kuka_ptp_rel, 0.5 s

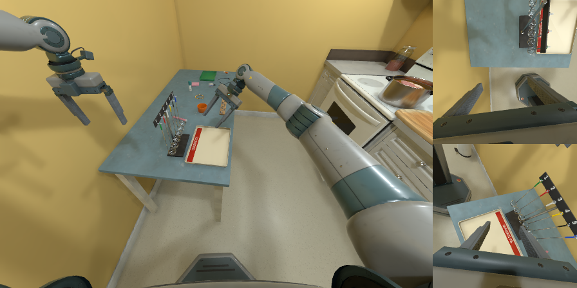R joints 78 12 -65 49 -75 89 -107, 737 7 242, -22 61 -76, 66 67 34, 82. L joints -39 132 34 99 120 -74 31, 582 402 361, 0 0 -100, 0 -100 0, 128. Torso joints 767. Camera 137 -1 692, 69 -2 -73, -3 -100 0

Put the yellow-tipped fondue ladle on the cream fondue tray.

R: PTP_REL {A1 -5.13, A2 -3.53, A3 5.26, A4 -5.08, A5 5.03, A6 -9.36, A7 7.13}
R: GRIP(53.5)
